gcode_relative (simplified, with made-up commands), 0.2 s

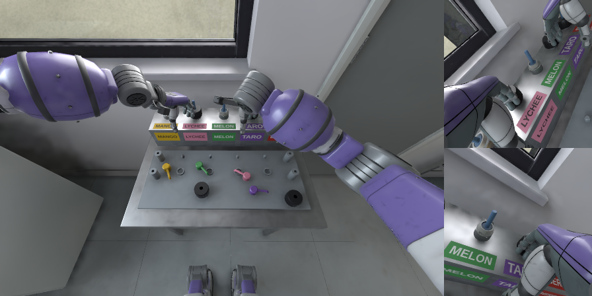R 551 -83 143, 0 0 -100, 96 -27 0, 67, tips 15 3 125, 21 88 126, 2 83 125, -13 91 122. L 554 137 145, 1 0 -100, -86 51 -1, 70, tips 15 -3 125, 21 -90 126, 6 -85 125, -13 -87 122. Base. Head 0 55. Camera 154 -1 547, 58 0 -82, 0 -100 0

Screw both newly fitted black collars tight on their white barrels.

T1 G91 G1 X14.7 Y16.8 Z0.0 A0.0 B0.0 C0.0 S72.1
T1 M100 (index) -0.1 0.9 -0.3
T1 M100 (middle) 0.6 2.5 0.2
T2 G91 G1 X18.5 Y12.7 Z-0.5 A0.0 B0.0 C0.0 S73.3
T2 M100 (middle) -0.8 -2.7 -0.3
T2 M100 (ring) 0.0 -1.3 0.0
M100 (base) 0.3 0.2 0.0
